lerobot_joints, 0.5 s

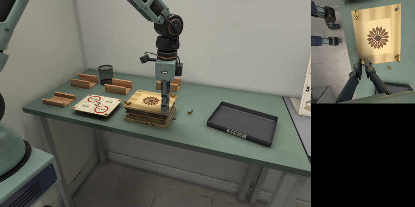R joints 13 33 -16 100 12 48 42, 484 -213 90, 0 0 -100, 97 24 0, 10. Torso joints 302. Base. Camera -114 -443 478, 79 35 -51, 41 -91 1
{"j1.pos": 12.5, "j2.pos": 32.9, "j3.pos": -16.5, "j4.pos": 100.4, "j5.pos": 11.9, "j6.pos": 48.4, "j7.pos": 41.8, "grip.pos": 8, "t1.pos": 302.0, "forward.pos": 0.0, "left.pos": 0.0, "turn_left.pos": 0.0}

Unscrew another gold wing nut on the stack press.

{"j1.pos": 20.0, "j2.pos": 32.1, "j3.pos": -6.8, "j4.pos": 100.3, "j5.pos": 4.8, "j6.pos": 47.8, "j7.pos": 6.3, "grip.pos": 0, "t1.pos": 302.0, "forward.pos": -0.1, "left.pos": 0.0, "turn_left.pos": 0.0}
